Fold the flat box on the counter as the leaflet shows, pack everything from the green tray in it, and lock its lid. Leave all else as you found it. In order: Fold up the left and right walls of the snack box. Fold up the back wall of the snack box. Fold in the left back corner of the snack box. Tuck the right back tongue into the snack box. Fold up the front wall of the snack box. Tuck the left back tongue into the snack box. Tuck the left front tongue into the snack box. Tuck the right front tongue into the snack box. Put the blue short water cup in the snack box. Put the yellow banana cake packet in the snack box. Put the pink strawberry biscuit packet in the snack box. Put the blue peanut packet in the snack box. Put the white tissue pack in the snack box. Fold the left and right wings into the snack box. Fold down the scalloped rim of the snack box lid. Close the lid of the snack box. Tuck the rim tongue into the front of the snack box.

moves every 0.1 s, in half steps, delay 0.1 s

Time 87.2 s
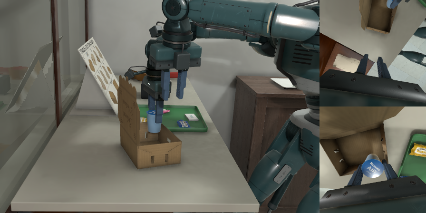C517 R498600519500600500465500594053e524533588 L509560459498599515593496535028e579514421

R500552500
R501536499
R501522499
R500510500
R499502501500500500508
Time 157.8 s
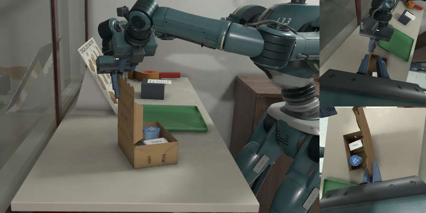C517 R470578517518591462407503463003e507530596 L477551503476571566593497536022e562526448

L500500500501500501500
hold
hold
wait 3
L500508494
L498514490499500501497
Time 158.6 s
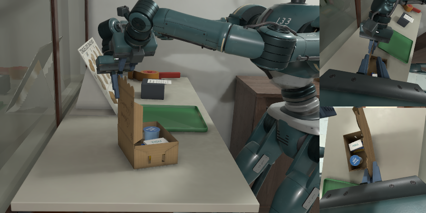C517 R470578517518591462407503463003e507530596 L477552503476571567593498536022e562527447

L497516489
L498516493499500501496
L500518497
L501518499499502501482
L501512499
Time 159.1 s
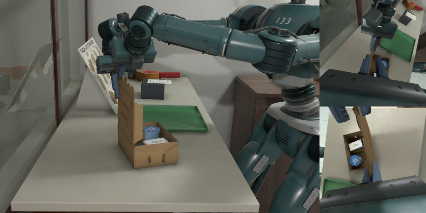C517 R470578517518591462407503463003e507530596 L477556501475571566593500536009e562529446

hold
hold
L499500499499500504500
L500502500489498529500
L503504500479498557500
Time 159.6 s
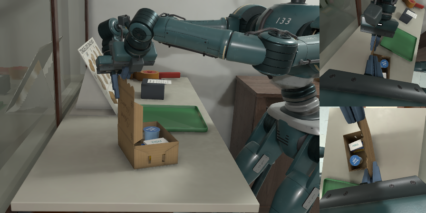C517 R470579517518591462407503463003e507530596 L476557501468571563593510535000e565530443

L507506501470500574500
L506506500465500583500
L506506503469500576500e551498458
L506508503476500560500
L504508504480502553500e527552487
